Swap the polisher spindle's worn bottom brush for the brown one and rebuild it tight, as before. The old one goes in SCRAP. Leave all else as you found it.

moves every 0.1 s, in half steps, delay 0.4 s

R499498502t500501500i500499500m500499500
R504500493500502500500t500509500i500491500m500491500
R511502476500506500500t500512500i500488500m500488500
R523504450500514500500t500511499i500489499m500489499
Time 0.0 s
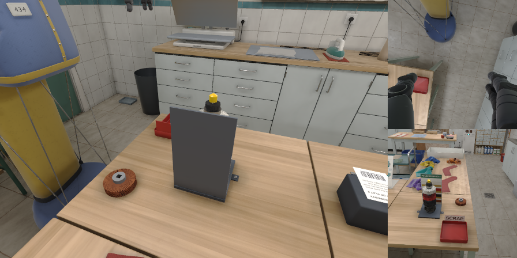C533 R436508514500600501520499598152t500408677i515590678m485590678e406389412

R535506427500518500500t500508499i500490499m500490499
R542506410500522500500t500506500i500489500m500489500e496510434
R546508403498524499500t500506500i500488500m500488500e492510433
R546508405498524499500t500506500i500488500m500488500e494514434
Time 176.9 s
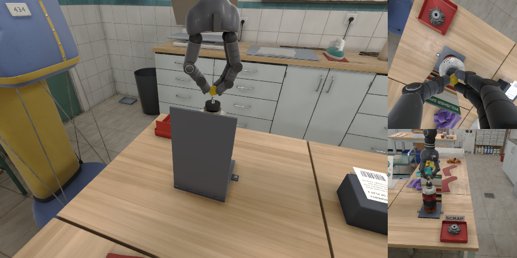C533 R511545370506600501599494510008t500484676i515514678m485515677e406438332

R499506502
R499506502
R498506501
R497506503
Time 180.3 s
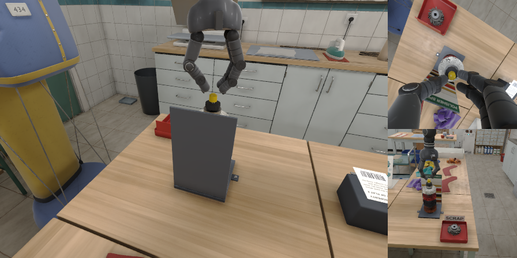C533 R513542370506600501599494510019t500479676i515520678m485520678e407438333

R498516501e508510502
R498512501
R497518503t500498501
R499522502
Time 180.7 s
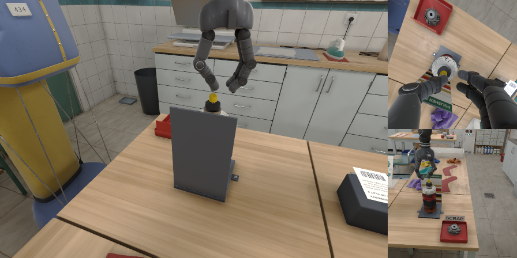C533 R518545371506600501599494510019t500479676i515521678m485520678e410439336

hold
R499518502t500495503
Rt500494504
hold
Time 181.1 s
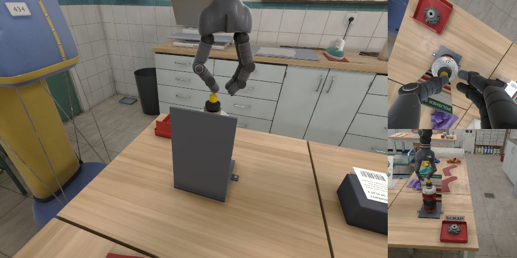C533 R517546371506600501599494510016t500482674i515521678m485520678e411439337

R498512501t500484504i500508500m500508500
R497500503t500473503i500516500m500517500
R497478503t500465502i500518500m500519500
R494450507t500468501i500513500
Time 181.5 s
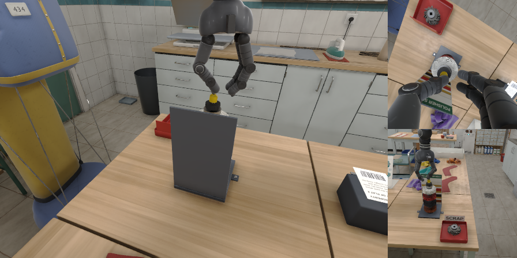C533 R518545371505600501599495510017t500481675i515521678m485520678e411439337

R498422516t500495499m500506500e495464517
R505414535t500508499e504442545
R513424549t500511499e515444558
R519438556e521462556
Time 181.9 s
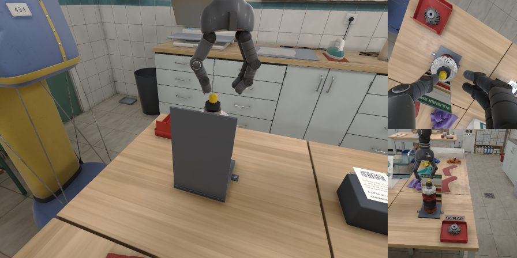C533 R518541371506600501599494510067t500449677i515538678m485539678e410437337

R519454549t500503500
R512468537
R504478522
R499486512
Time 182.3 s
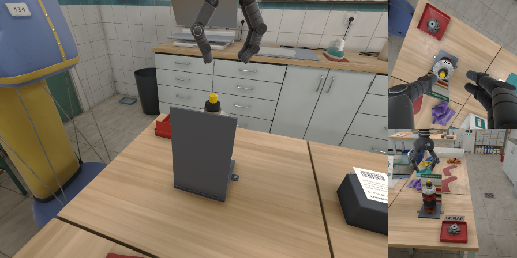C533 R520525380506600500599494510061t500457676i515540678m485540678e411425347

hold
hold
hold
hold
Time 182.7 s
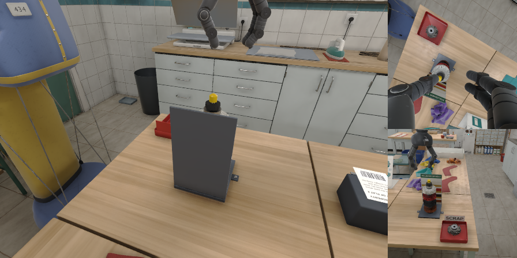C533 R522521385506600501599494510060t500458676i515540678m485540678e412423352

R499498502
hold
hold
hold
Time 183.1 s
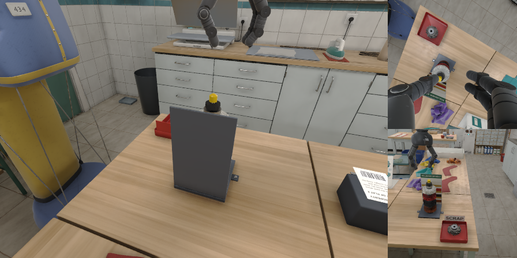C533 R522521385506600501599494510060t500458676i515540678m485540678e412423352

hold
hold
hold
hold
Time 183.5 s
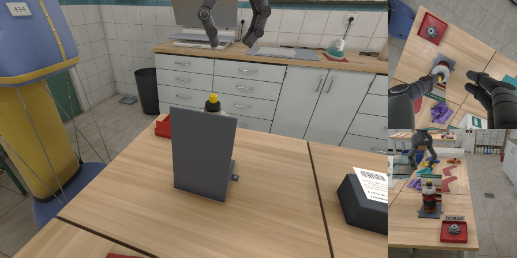C533 R522521385506600501599494510060t500458676i515540678m485540678e412423352

hold
hold
hold
hold
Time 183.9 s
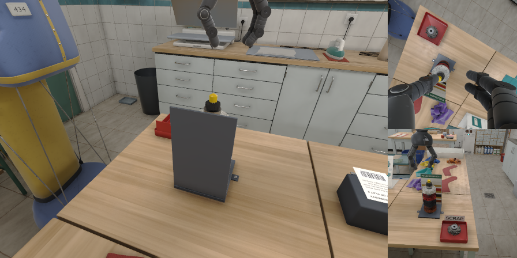C533 R522521385506600501599494510060t500458676i515540678m485540678e412423352

done
